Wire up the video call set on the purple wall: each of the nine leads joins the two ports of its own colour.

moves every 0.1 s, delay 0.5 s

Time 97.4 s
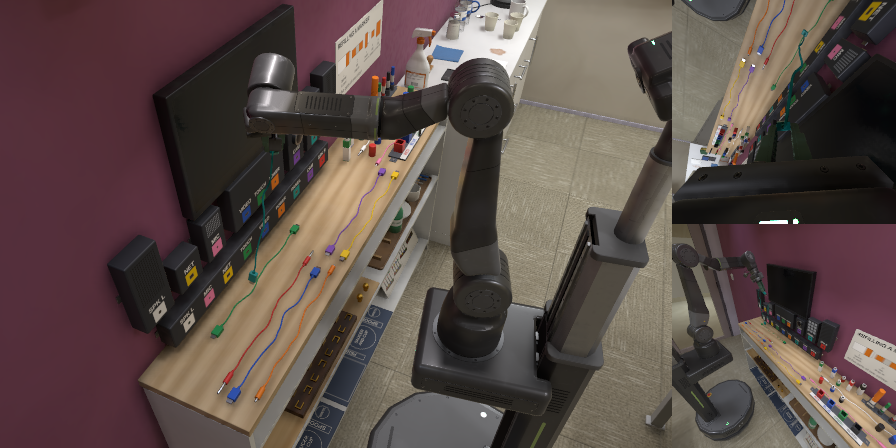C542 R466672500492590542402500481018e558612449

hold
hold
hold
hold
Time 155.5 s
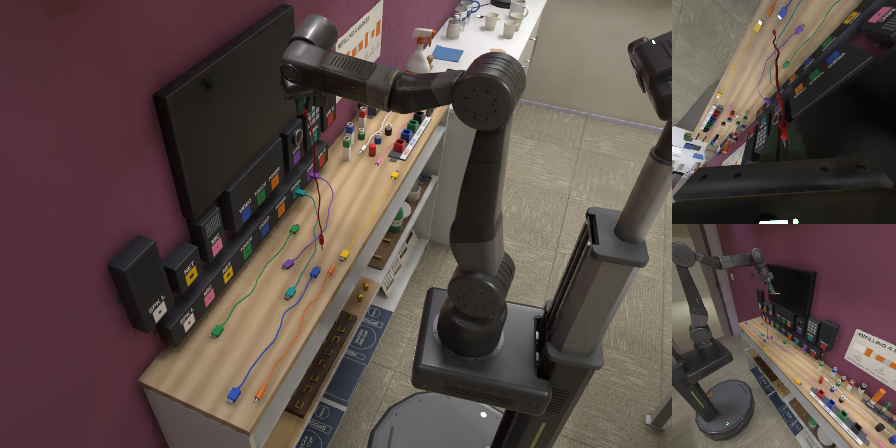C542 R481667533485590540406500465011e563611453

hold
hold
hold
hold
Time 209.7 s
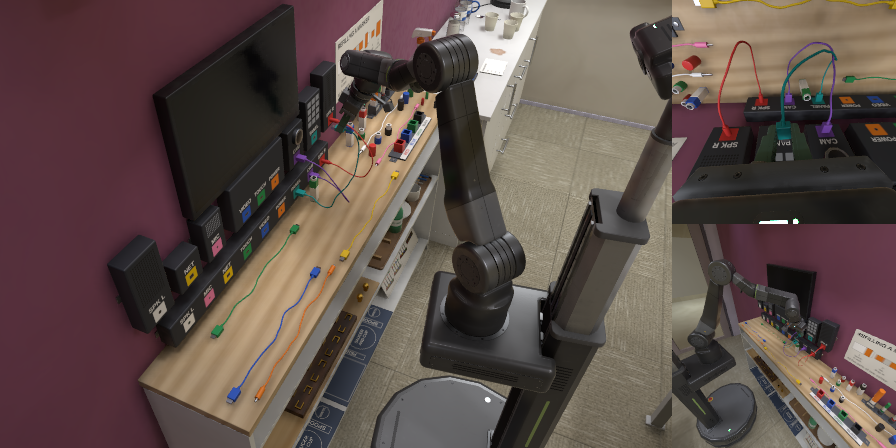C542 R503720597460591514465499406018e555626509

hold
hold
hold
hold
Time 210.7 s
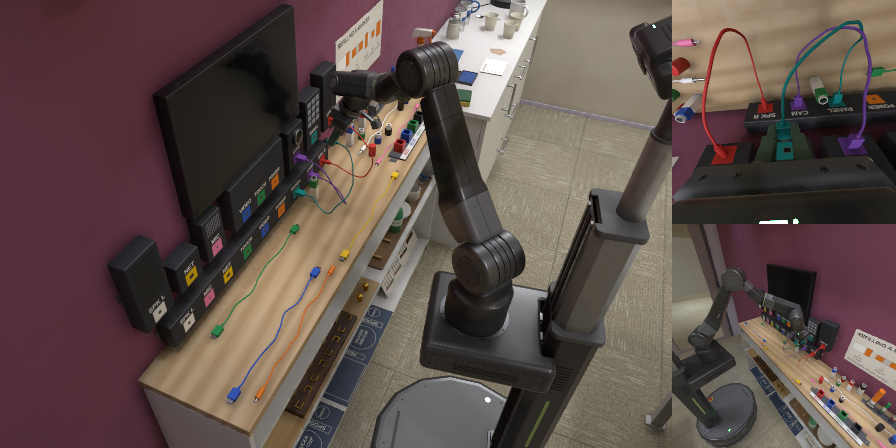C542 R497736603462591518458500409018e548634517

R487499505500500501500
R488499504
R492498503
R495498502
R497499501
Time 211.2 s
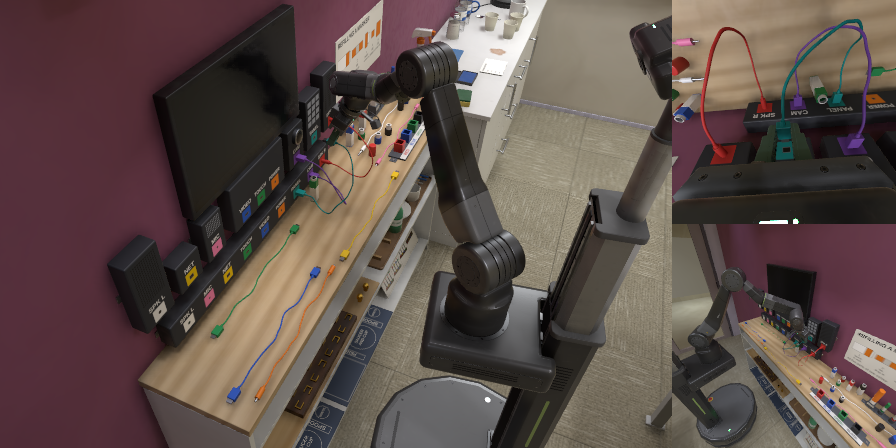C542 R496735603461590518458500409018e547634517

R496499501
R494499502
R491499503
R486498505
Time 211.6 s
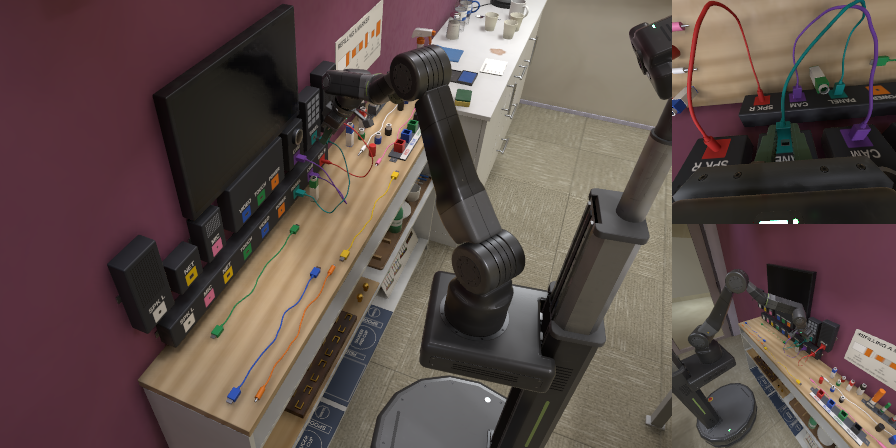C542 R491735605461590518458500409018e545637519

R483498507501500501500
R486499505
R488499505
R493499503
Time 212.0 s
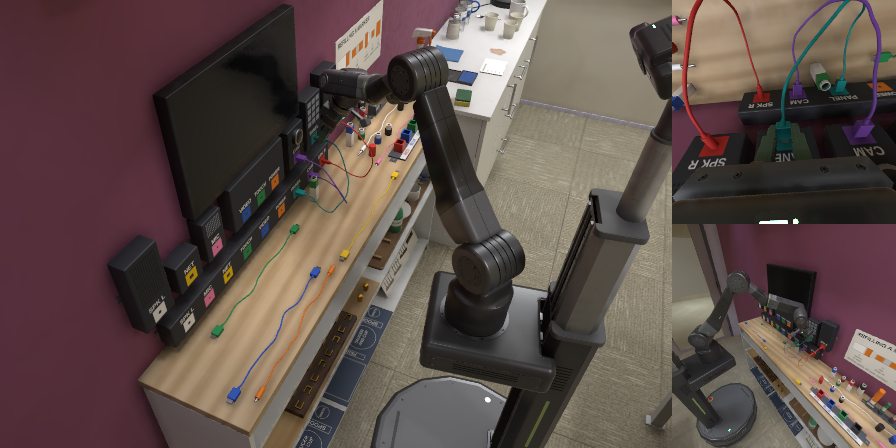C542 R489736607461590518458499409018e543638520

R498499501
R498499500
hold
hold
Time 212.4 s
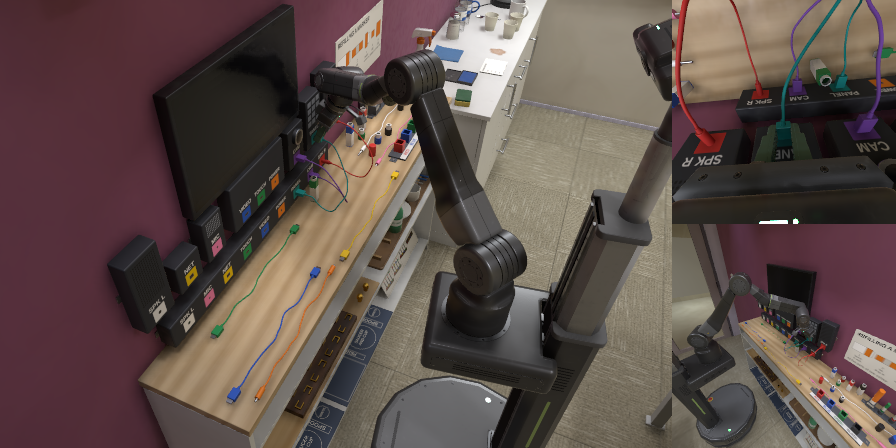C542 R487736608462591517458499409018e541640522

R498499499
R500499499501500501510
hold
hold
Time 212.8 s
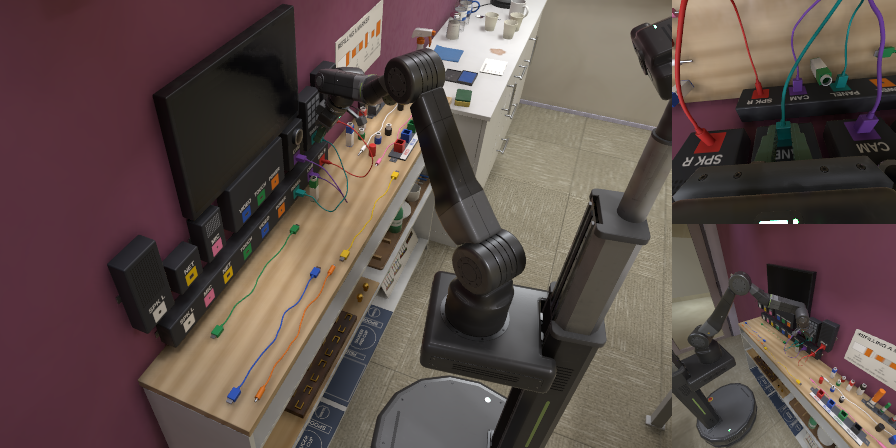C542 R487736608461591518458500409018e542639521

hold
hold
R501499498
R502497498
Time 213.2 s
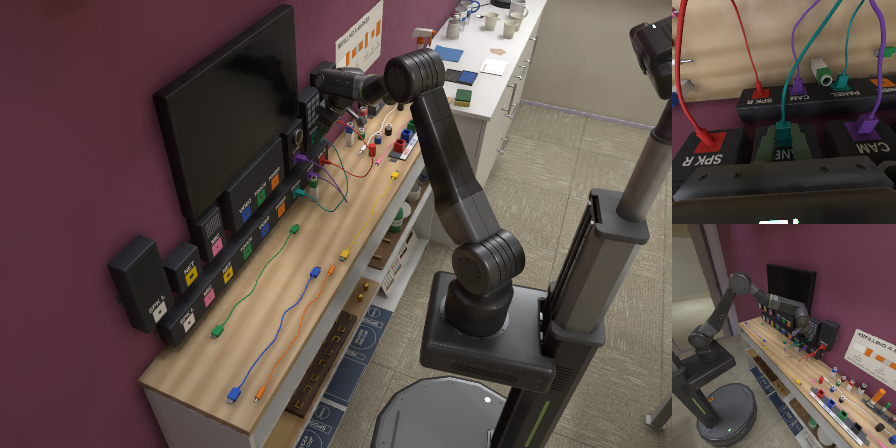C542 R487736608461590518458500409018e542639521

R505489496
R509479493
R514470483500498500500
R516467472500495500500
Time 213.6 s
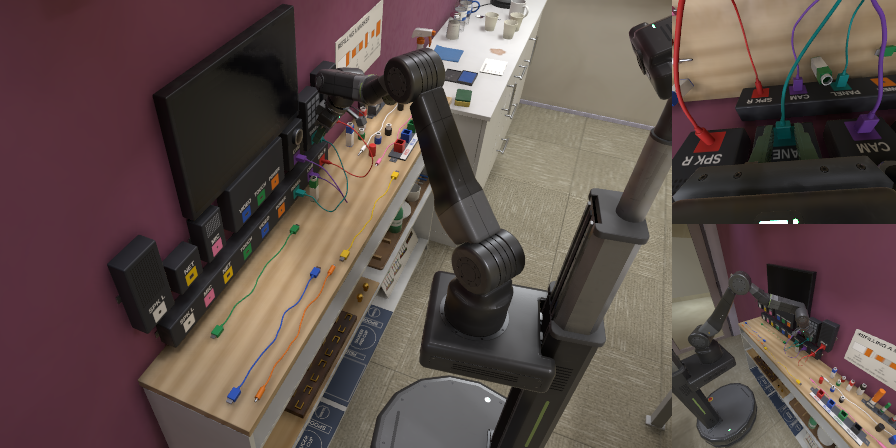C542 R486736608461590518458500409028e542639521

R512476458500492500500
R508489447500489500500
R506495442500488500500
R507495441500488500500
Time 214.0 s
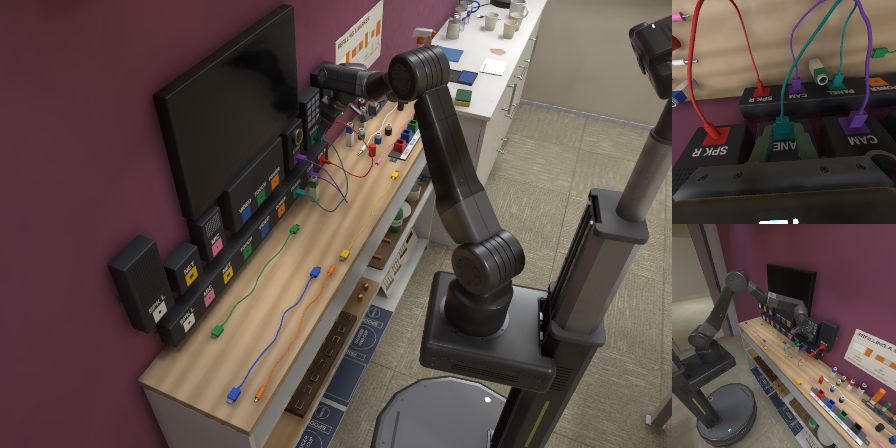C542 R489730606461590518458500409028e544636518

R506495441500488500500
R506495442500488499500
R506495443500488499500
R506496446500488500500
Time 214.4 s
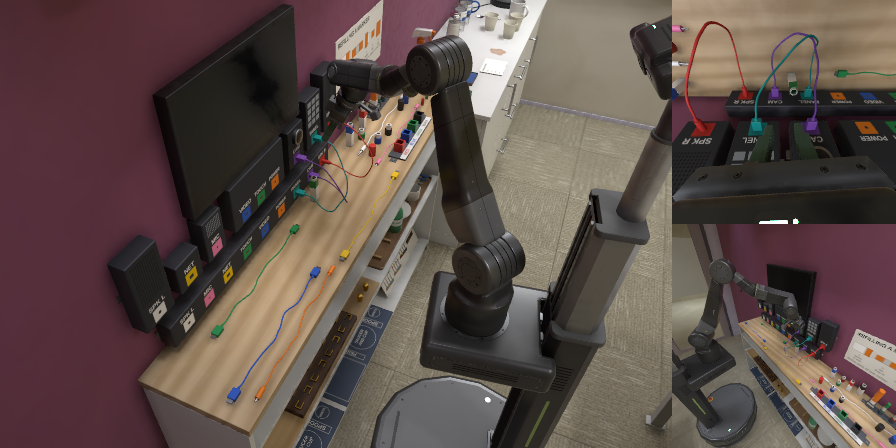C542 R494722587458590513470500405028e551626506

R505497457500491500500
R503497470499494500500
R502498484499496500500
hold
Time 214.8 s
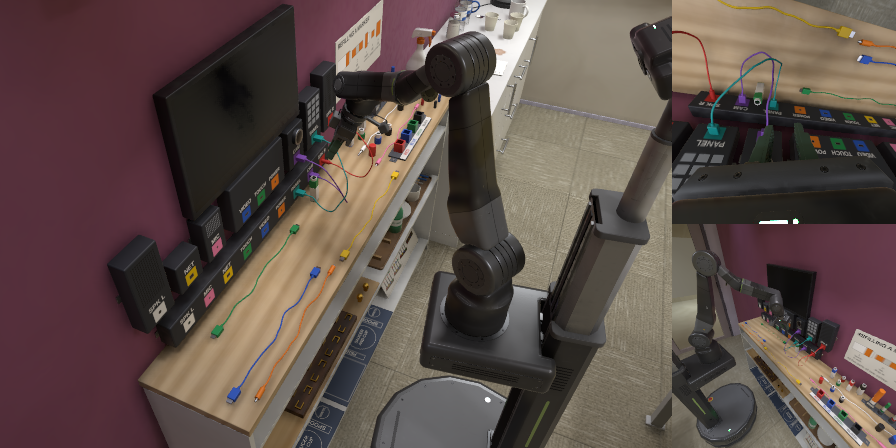C542 R496720562457590506487501401028e558618491

hold
hold
hold
hold
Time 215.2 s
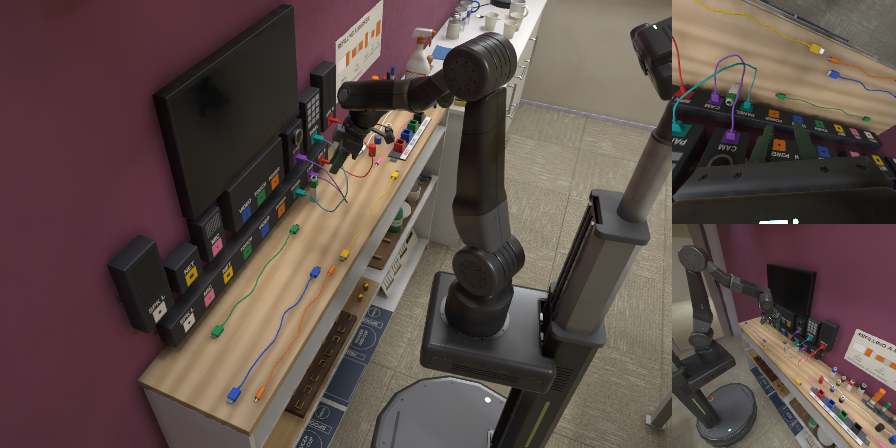C542 R498719546457590501499501400028e564614480

B500499500
B499494500
B497487500
B496479500
B495472500
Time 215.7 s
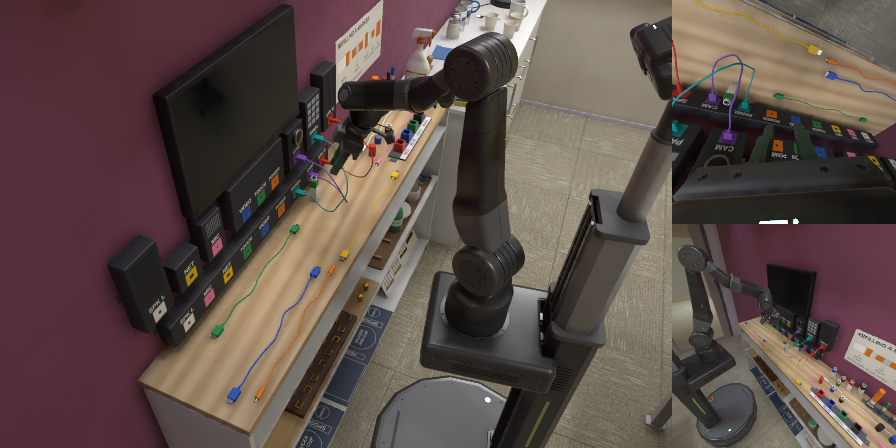C542 R498719546457590500500501400028e565614480

B494465500
B492459500
B491453500
B490448500
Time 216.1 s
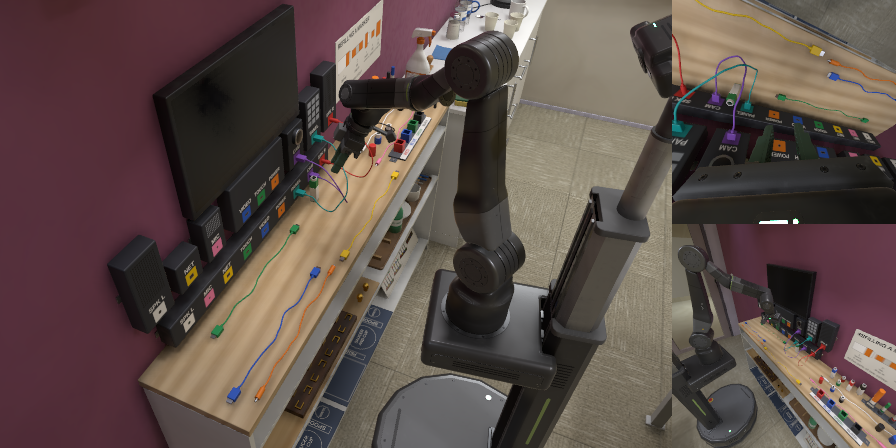C542 R499719549457590501500501400028e566614482

B490444500
B489440500
B488436499
B487433499
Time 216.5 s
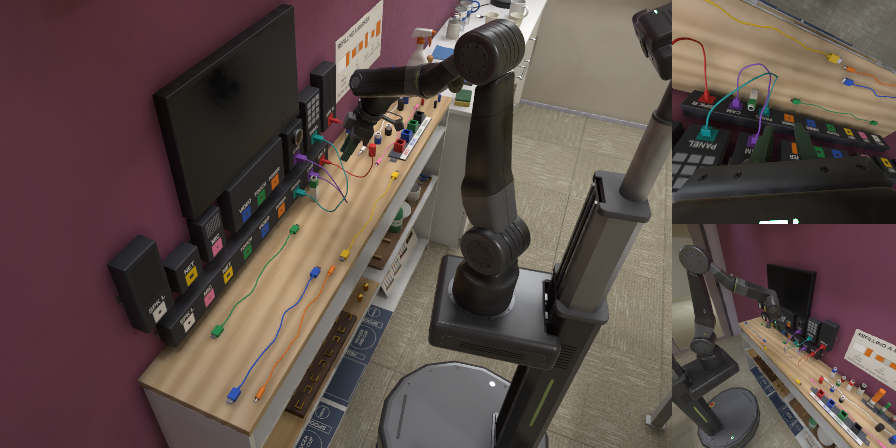C542 R506719563457590501500501400028e572614495

B487431500
B487429500
B487428500
B486428500
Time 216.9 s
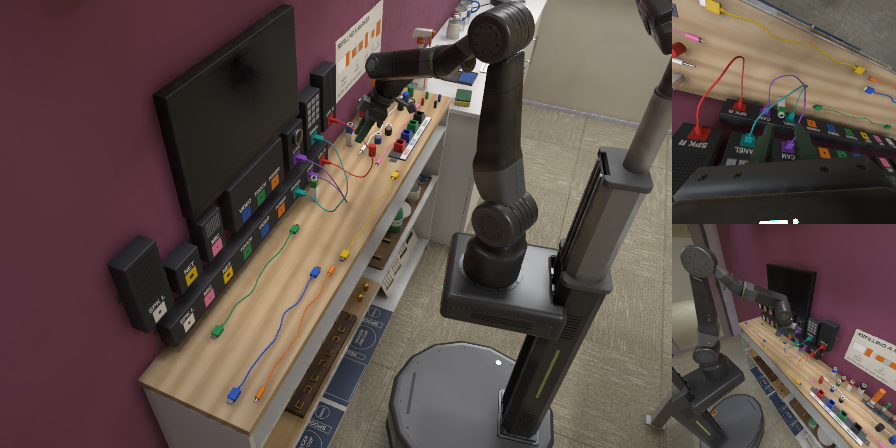C542 R517719586457590501500501400028e582614517

B486429500
B487431500
B488433500
B488436500
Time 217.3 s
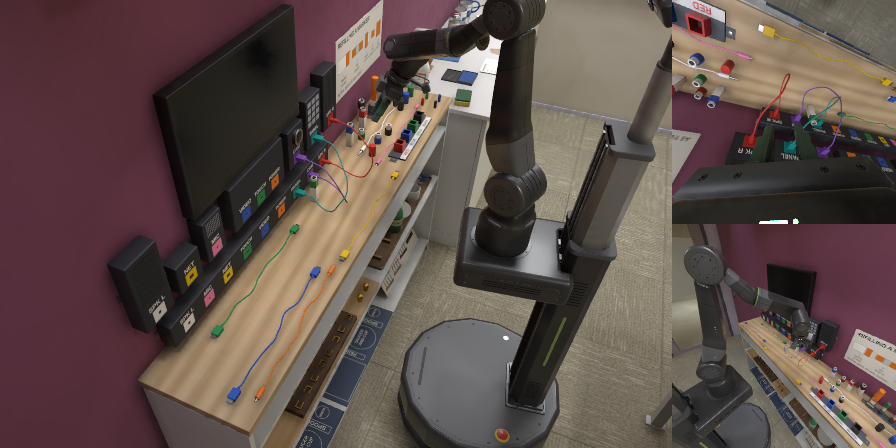C542 R530719614457590501500501400028e595614544

B488439500
B489443500
B491448499
B492453499
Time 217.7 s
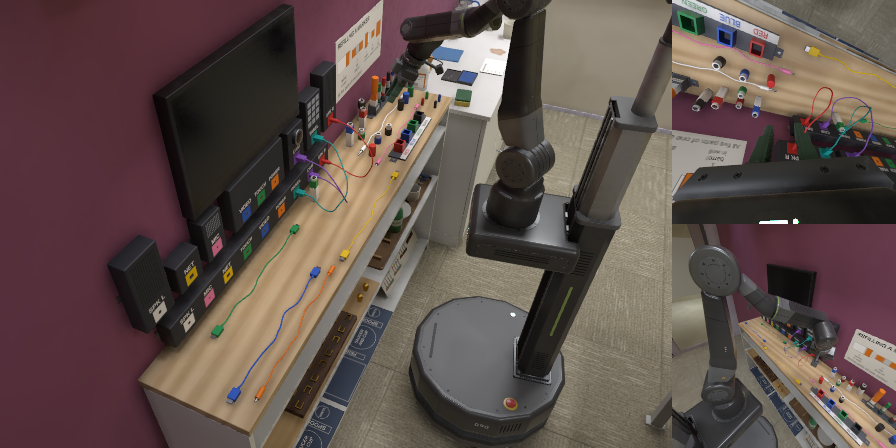C542 R544719642457590500500500400028e609614573

B492459500
B493465500
B494472500
B496479500
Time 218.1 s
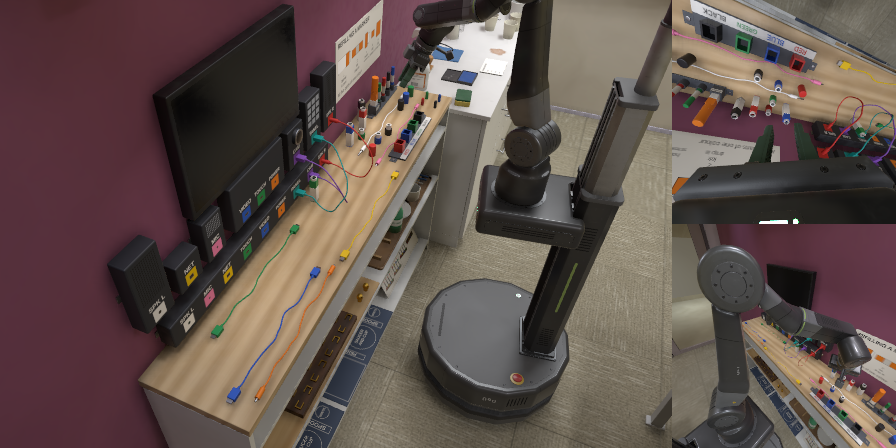C542 R555719666457590500500500400028e621614597

B498486500
B499492500
hold
hold
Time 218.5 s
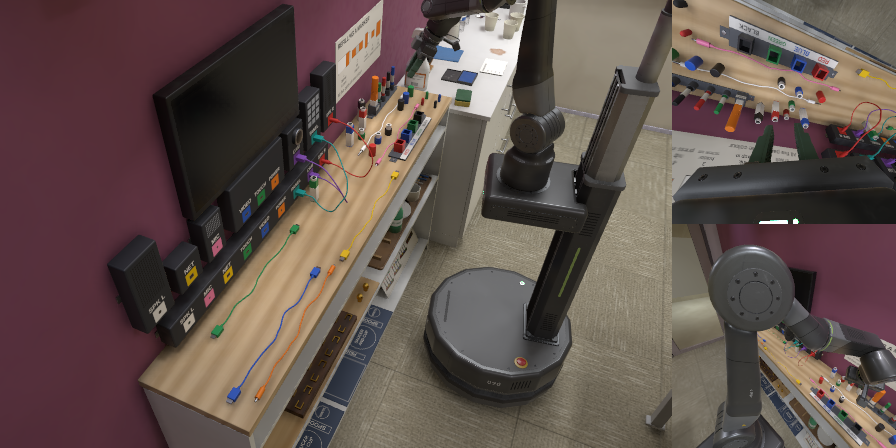C542 R563719681457590501500500400028e629614614

R499500498500500500496
R493503494500497500500
R485508488500494500500
R475515481500490500500
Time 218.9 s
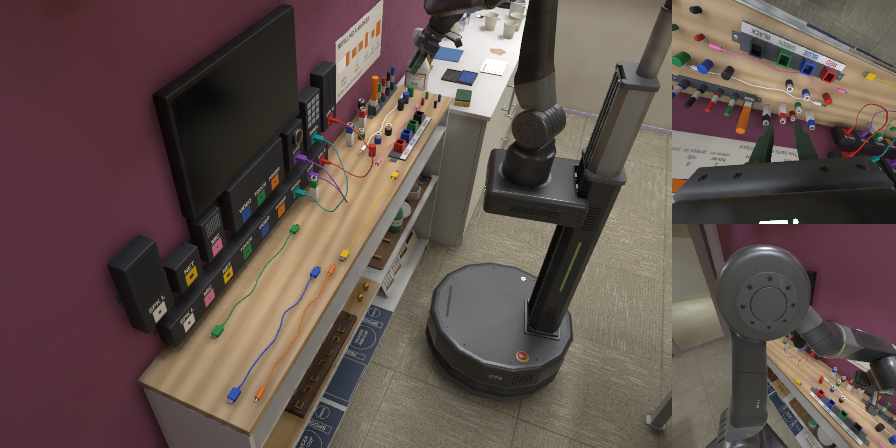C542 R565719686457590501500500400028e632614620

R469522476500486500500
R470528477499484500500
R475532479498482499500
R479533481498481499500
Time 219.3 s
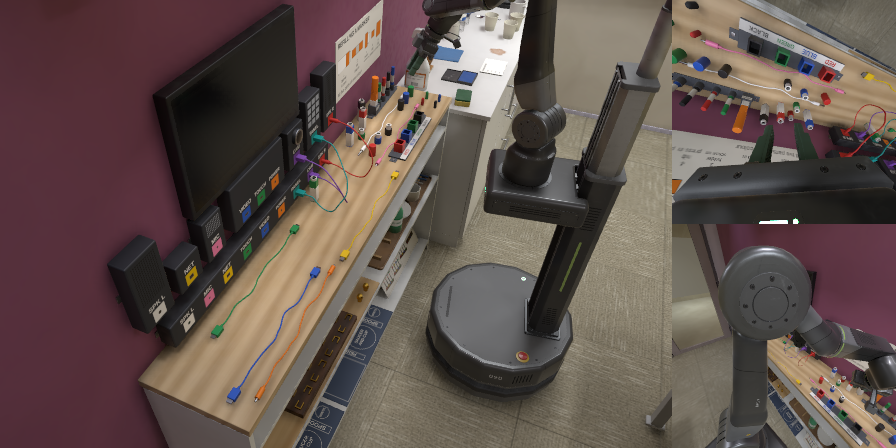C542 R563720685457590499503500400028e631614620

R479533482498482499500
R480533482498482499500
R480533482498482499500
R480534481498481499500
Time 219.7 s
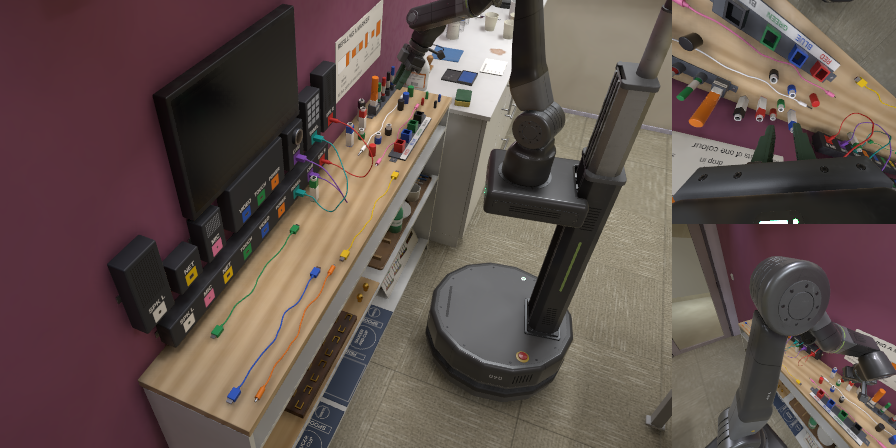C542 R552728677458590491520500402024e622617624

R478534481498482499500
R474532478499485499500
R471528477500489500500
R475521480500493500500
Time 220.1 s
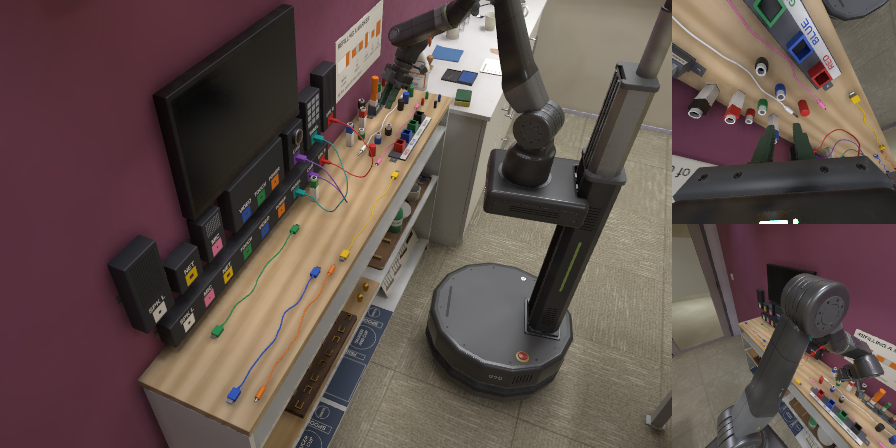C542 R541745668465591476549496413024e607624632

R482513486500496500500
R491506493
R498501498500500501500
hold
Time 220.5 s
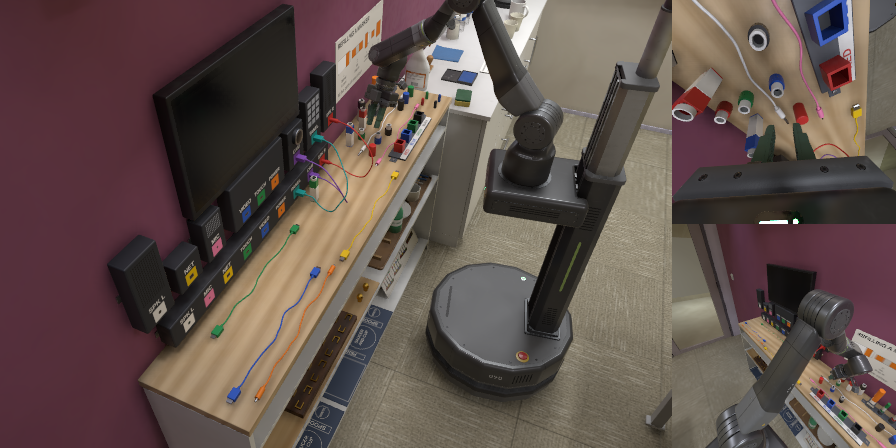C542 R530760660474591466569493428024e592635636

hold
hold
hold
hold
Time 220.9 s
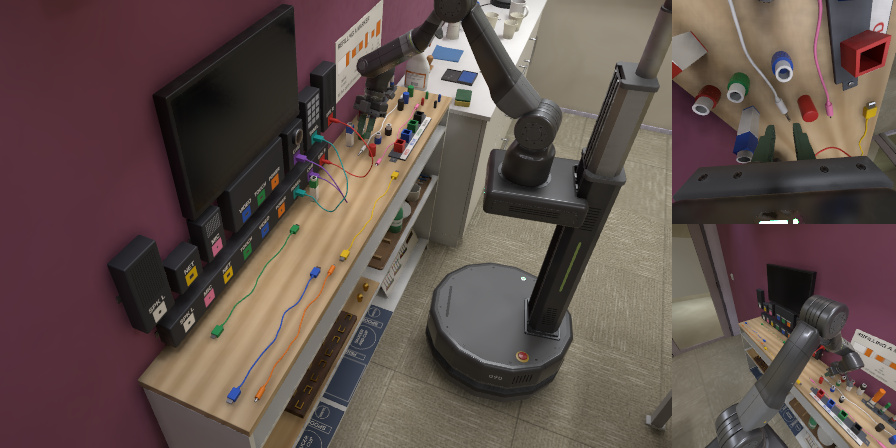C542 R524765655476591465573493432024e584640635

R501499500
hold
R501500500
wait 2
R501499499500500500497
hold
R501500500501499501500
R501501500502496502500
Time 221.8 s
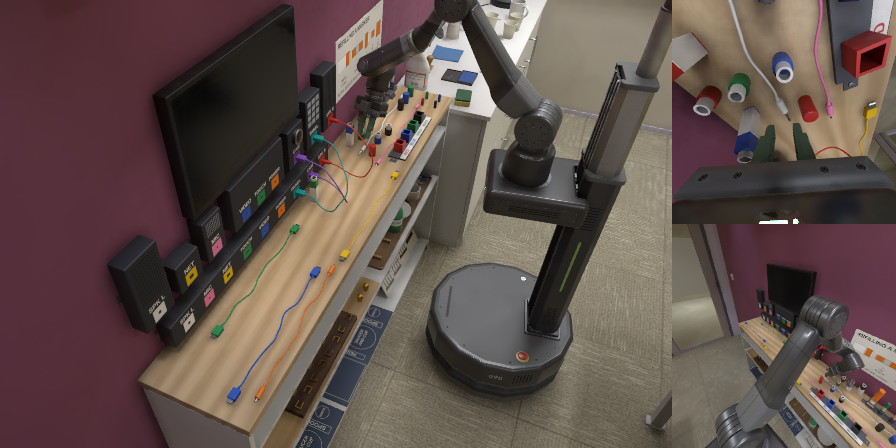C542 R524765655476590465573493432024e584640635

R501503499503493503500
R501505499504489504500
R501506500504487506500
R501506500504486507500
R501506500504486507500
R501506499504486507500
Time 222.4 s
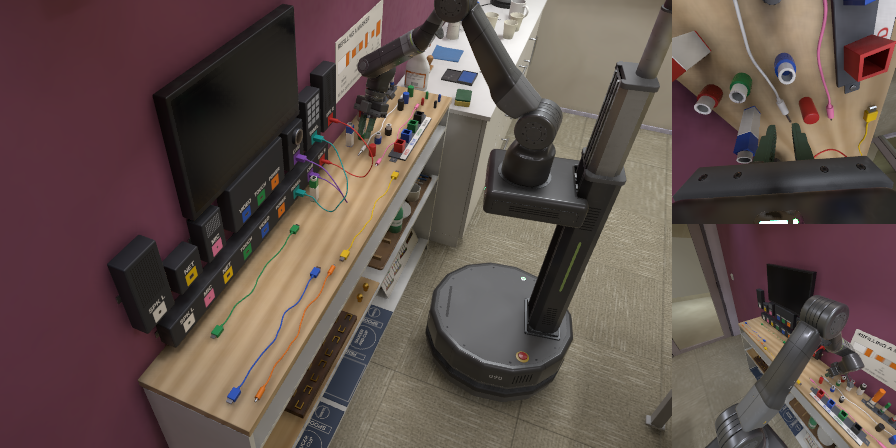C542 R524765655475591466575496434021e584640635

R501507499503488506500
R501507499502492504500
R501508500501495503500
R501510500
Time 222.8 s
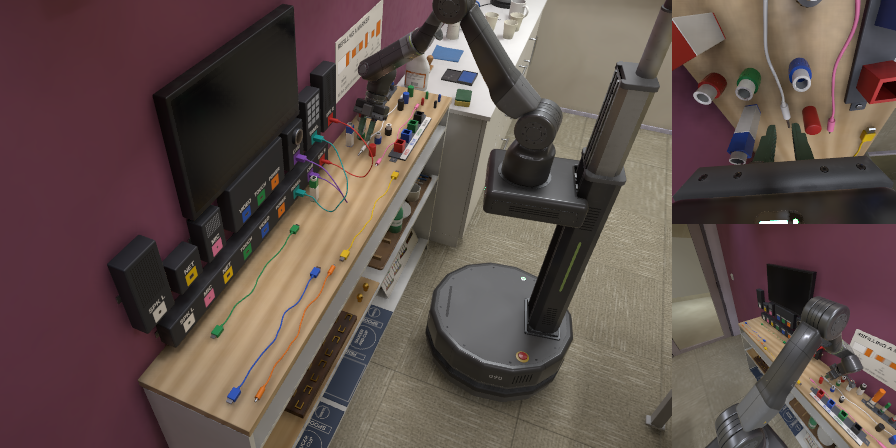C542 R524768655474590466587506450021e583641636

R501511499
R500511499
R501509499
hold
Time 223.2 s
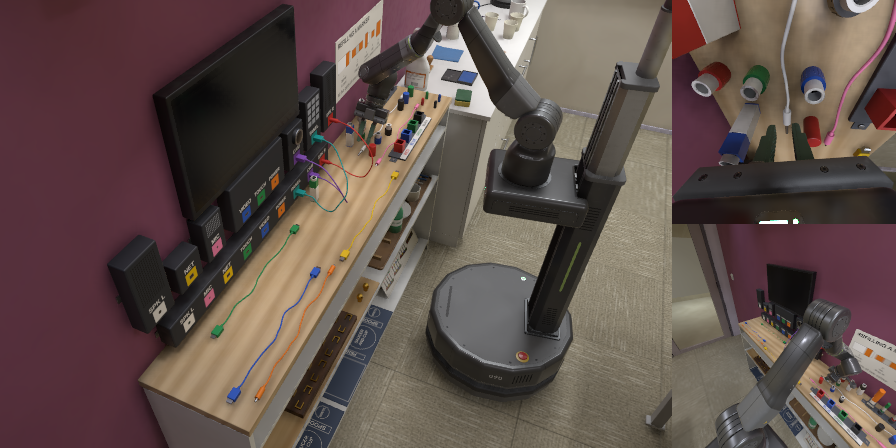C542 R524771655472590465592515464021e582643637

hold
hold
R500499499500500500478
hold
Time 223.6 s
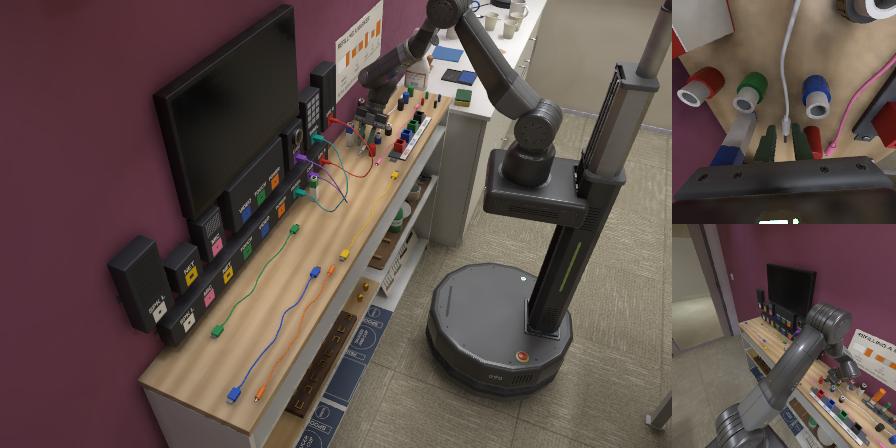C542 R524776655472589465593516466021e580646639

hold
hold
hold
hold
hold
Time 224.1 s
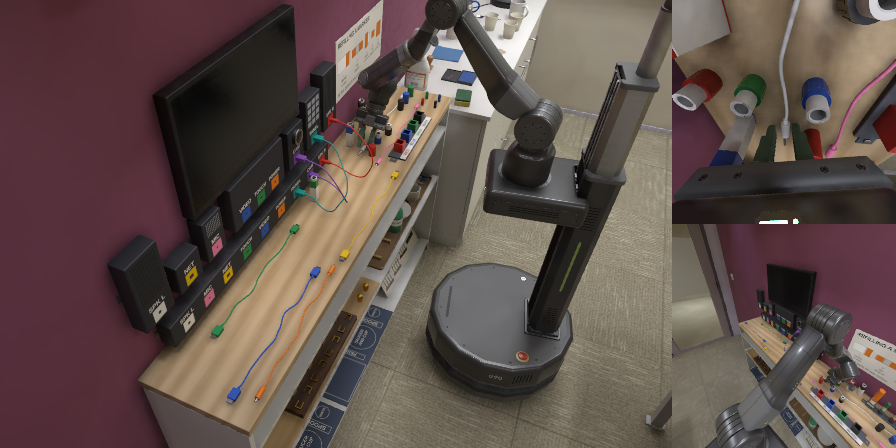C542 R524777655472589465593515466021e579647639

hold
R501497500
R501493500
R501487500
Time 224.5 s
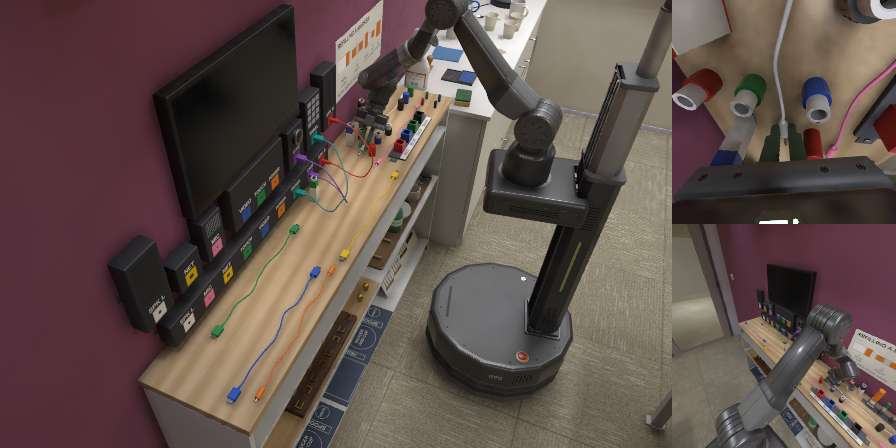C542 R524777655472589465593515466011e579647639

R501483501
R501477503500502500500
R501473505499503500500
R501469507498505499500
R500465509497507499500
R499461512497509499500
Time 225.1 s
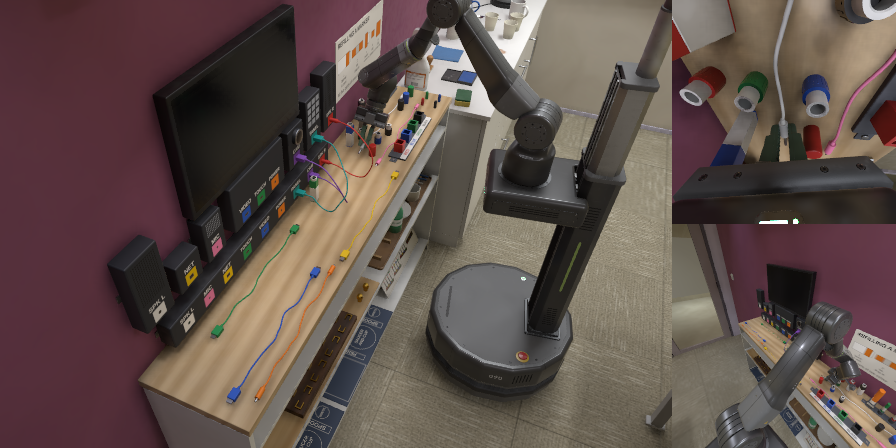C542 R524774655472589465593515466011e580645639

R499459514497511499500
R499459516496513499500
R498460518494515499500
R498462521494516500500
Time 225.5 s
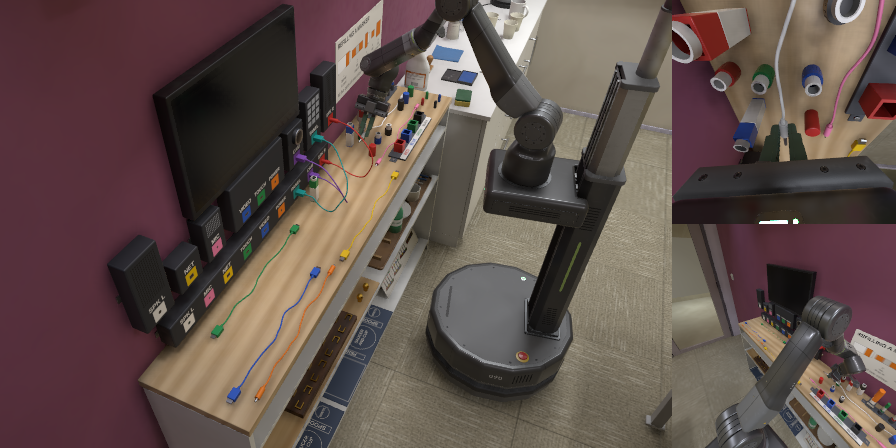C542 R524764658471589465591514461011e586639637

R498463523494517500500
R500464524494518501500
R501465526494518502500
R503466529495518502500
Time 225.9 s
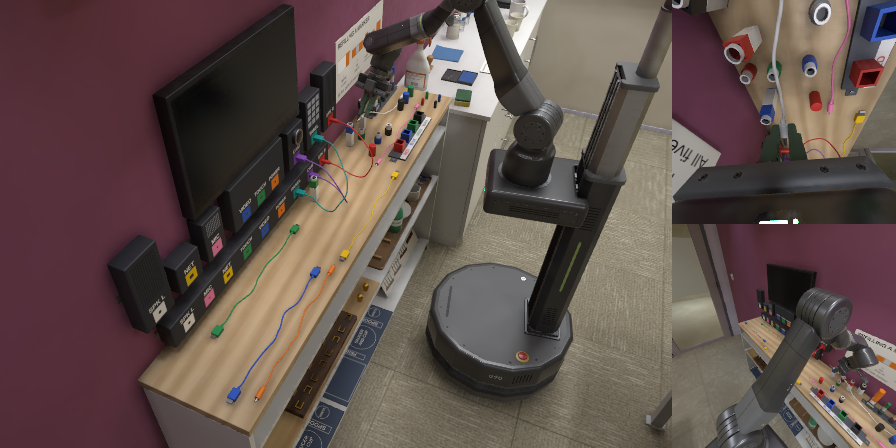C542 R524747664467588466584511446011e594633635

R504467532496518502500
R506467534496519503500
R508468536497519504500
R510469539498518504500
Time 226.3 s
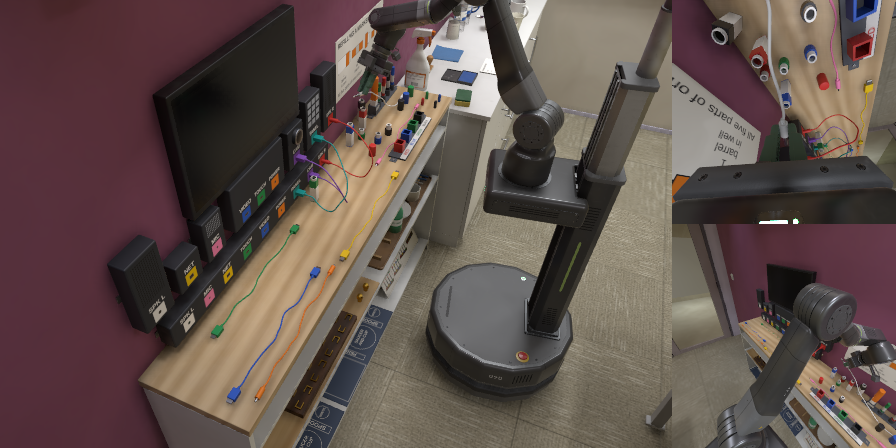C542 R523731674458585467567505426011e601629636

R512469541498518504500
R513470543499519504500
R514470544500519505500
R515468543500518504500
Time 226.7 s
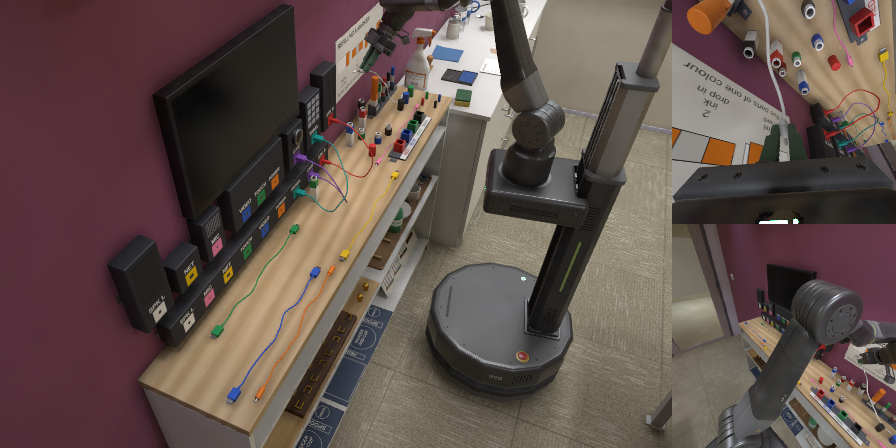C542 R524716688447581474544501410011e608626638

R516466542500518504500
R517464541501517504500
R516463540501517503500
R515462537501516503500
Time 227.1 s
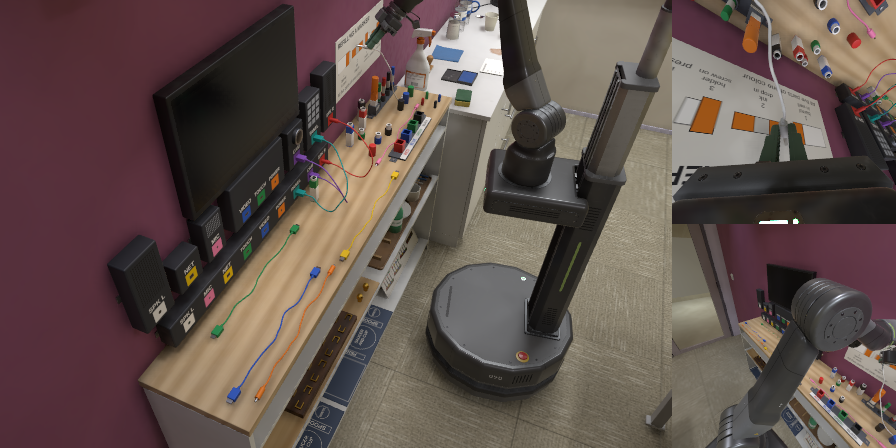C542 R529704706437577488518499402011e614624640

R516462533502515503500
R521463526502513502500
R526466518501511501500
R531468508500509501500
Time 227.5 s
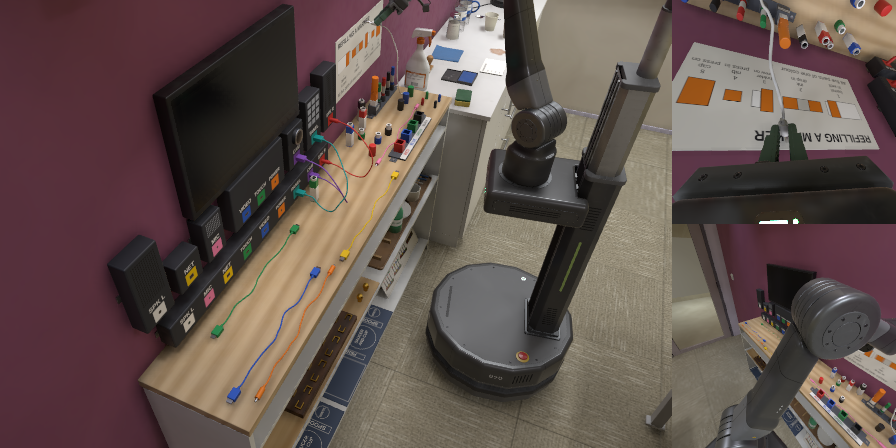C542 R536690724432573505493499400012e619623642

R534471500500508500500
R537477492500506500500
R540482486500504500500
R542488480500502500500
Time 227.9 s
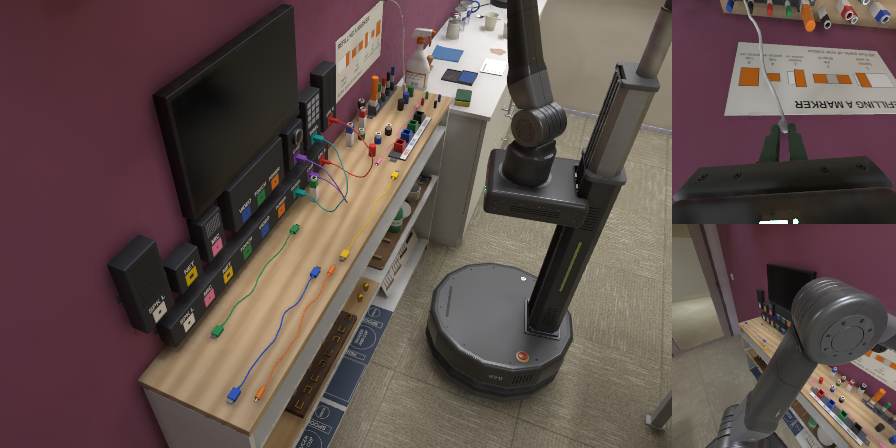C542 R544674739433571520471500404011e623622642

R542492475500502499500
R540496472
R536498473
R531500477
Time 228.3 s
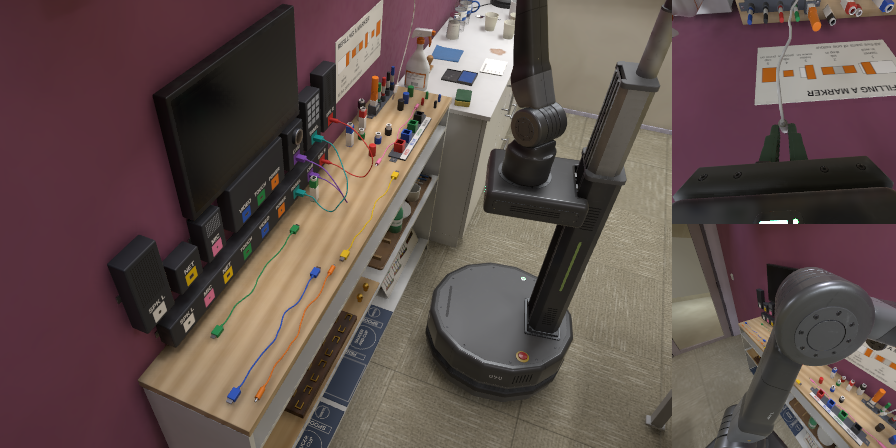C542 R558662740435571528460500408011e630618636

R526500480
R521500483
R516499487
R510499491
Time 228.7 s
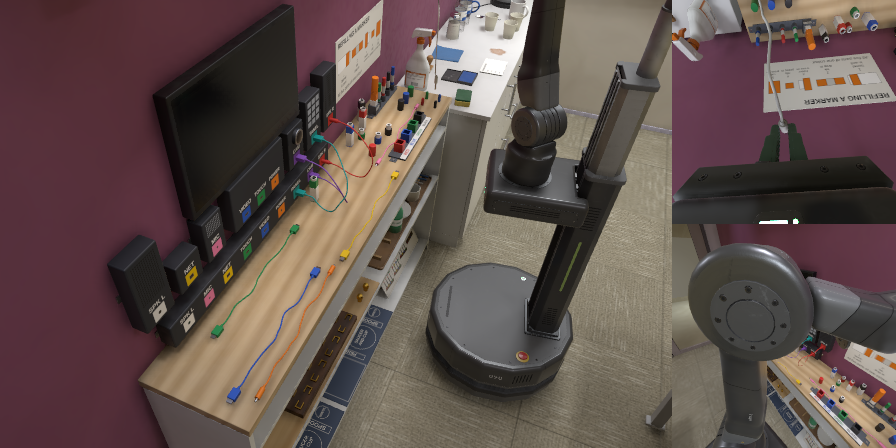C542 R576658731436571530457500410011e640613623

R506500494
R503500497
hold
hold
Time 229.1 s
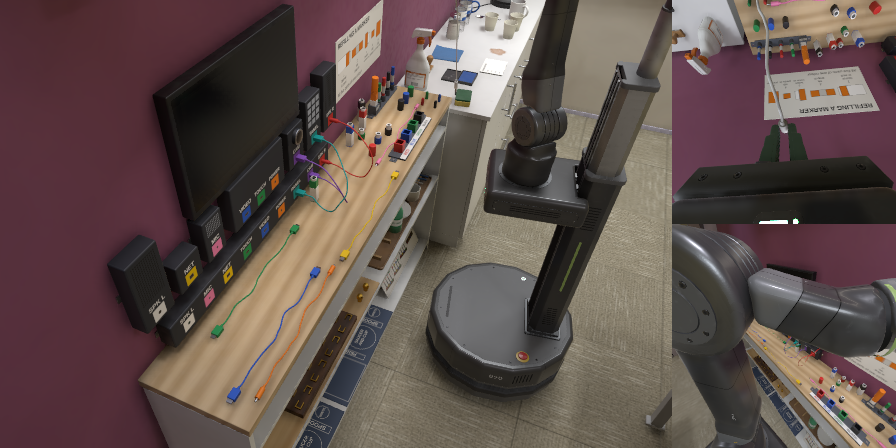C542 R588658722436571530457500410011e645611613

hold
hold
R499499498
hold
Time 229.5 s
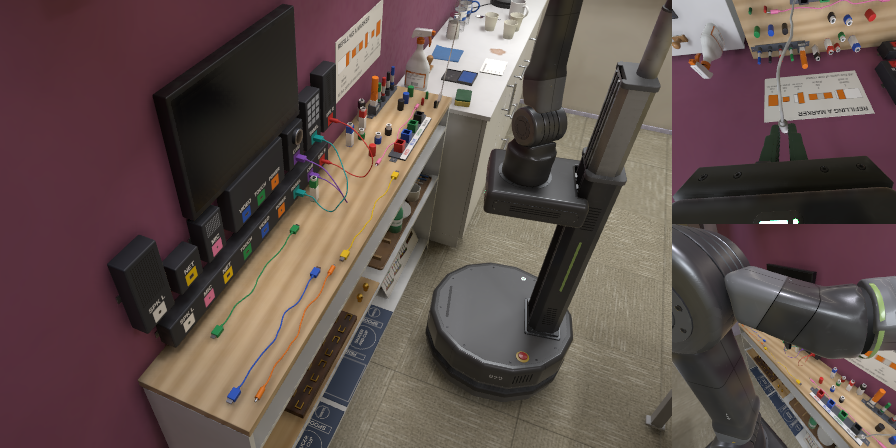C542 R591658720436571530457500410011e647611610

hold
hold
hold
B500501500
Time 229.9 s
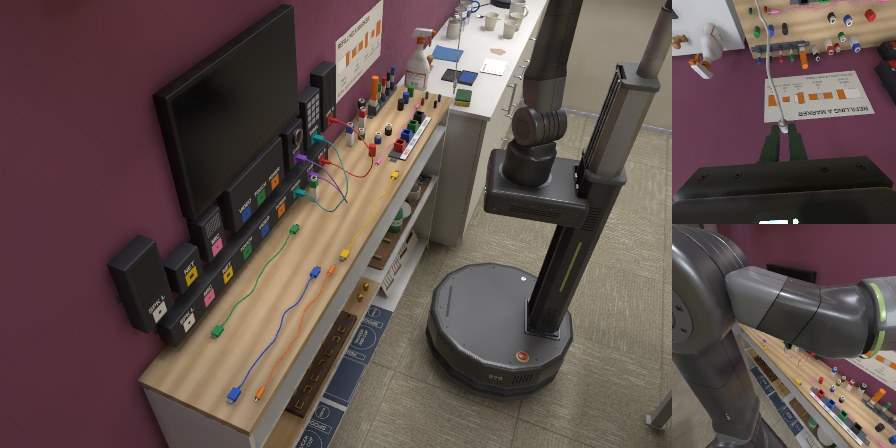C542 R591658720436571530457500410011e647611610

B501506500
B503514500
B505524500
R498499496 B506532500
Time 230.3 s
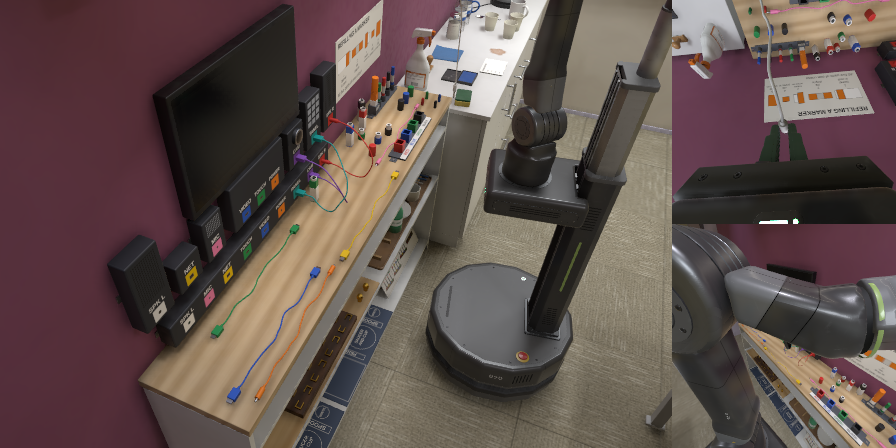C542 R591658720436571530457500410011e647611610

B507540500
B508547501
B510553501
B511558500
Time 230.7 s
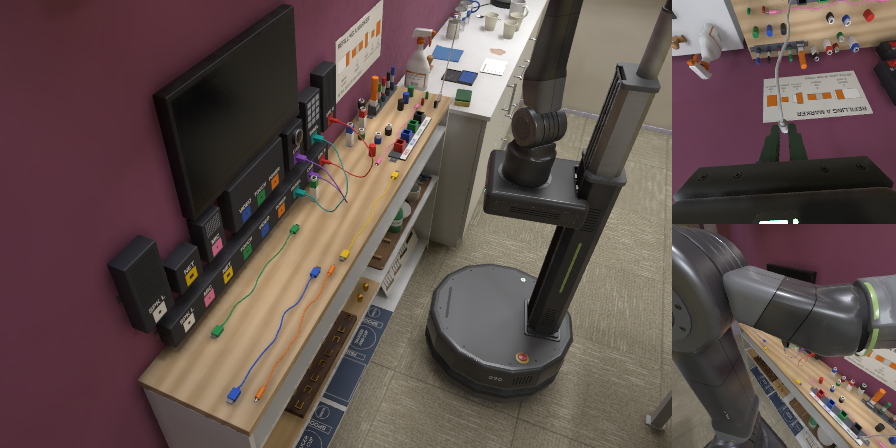C542 R590659718436571530457500410011e645611608

B511563500
B512566501
B512568501
B513570500
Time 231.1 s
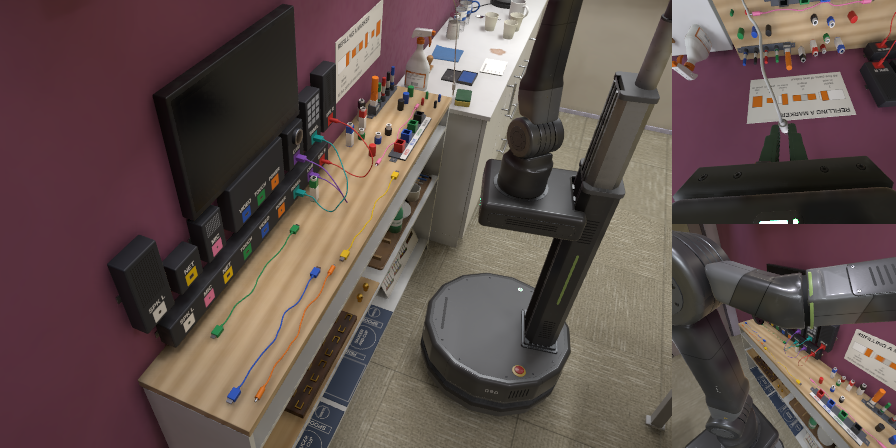C542 R583658702436571530458500409011e638611592

B513570500
B513568501
B512566501
B511563500
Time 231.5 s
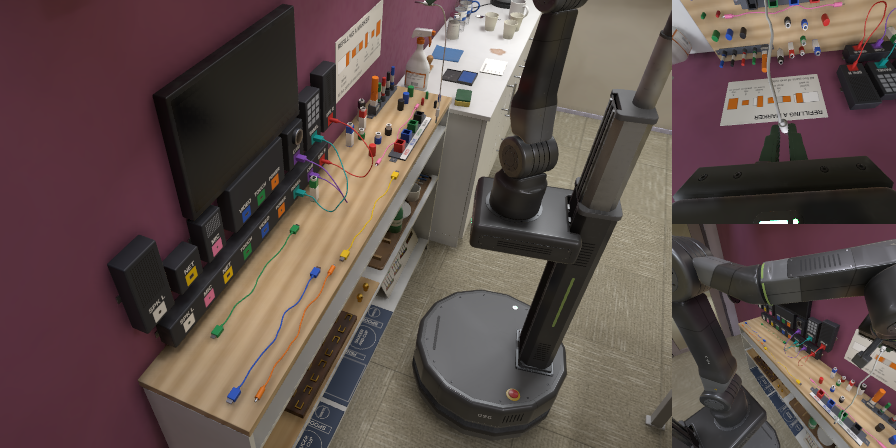C542 R571658677436571530458500409011e627611568

B510558500
B509553501
B509547501
B508539500
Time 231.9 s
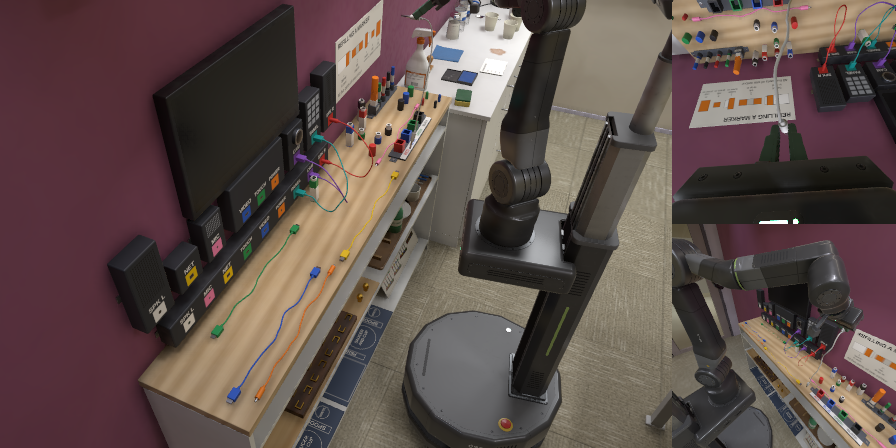C542 R557658650436571530458500409011e614611541

B506531500
B504524500
B503516500
hold
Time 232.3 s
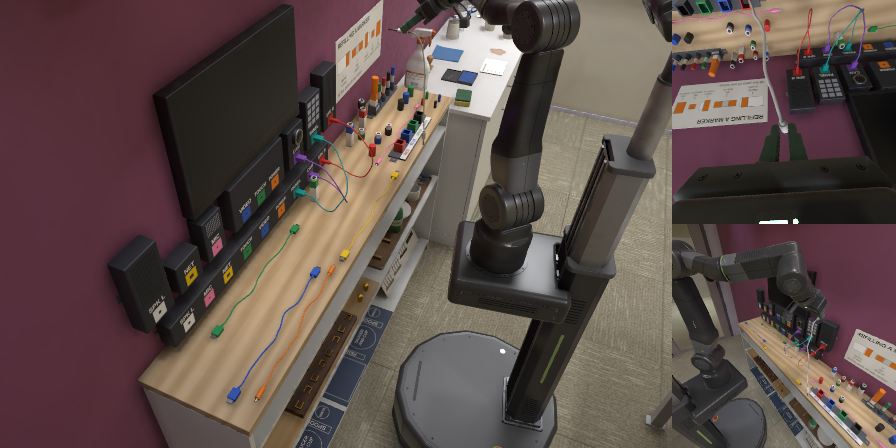C542 R546658626436571530458500409011e603611517

hold
hold
hold
hold
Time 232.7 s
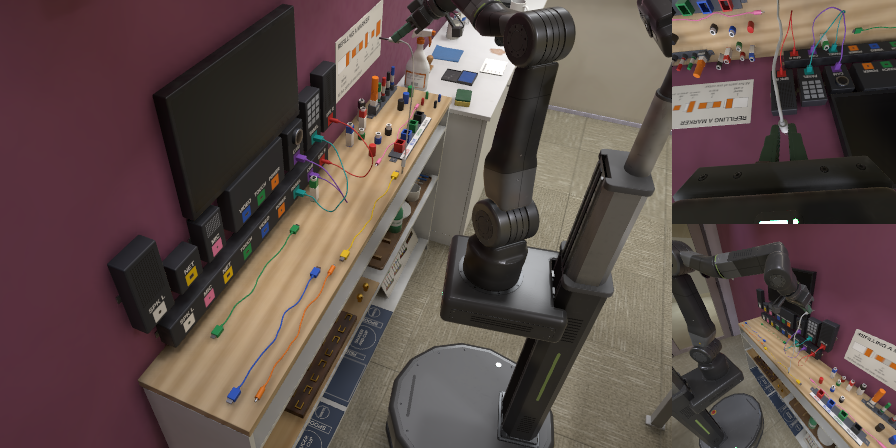C542 R540658614436571530458500409011e597611504

hold
hold
hold
hold
